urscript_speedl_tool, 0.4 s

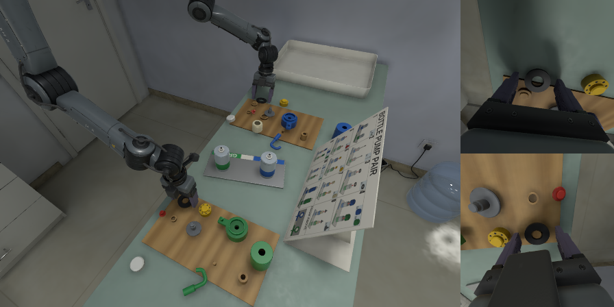R -183 692 399, 0 100 0, -92 0 38, 72. L 129 703 964, -9 98 -17, 91 1 -41, 72. Base. Camera 724, -3 76 65, 100 4 0

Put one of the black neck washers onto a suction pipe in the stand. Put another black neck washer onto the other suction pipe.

speedl(in_tool([0.001, 0.001, 0.011, -0.01, 0.00, 0.00]), a=5) # right
rq_move(61) # right
speedl(in_tool([-0.001, 0.000, 0.009, 0.00, 0.00, 0.00]), a=5) # left
rq_move(58) # left
set_base([0.000, 0.000, 0.000])
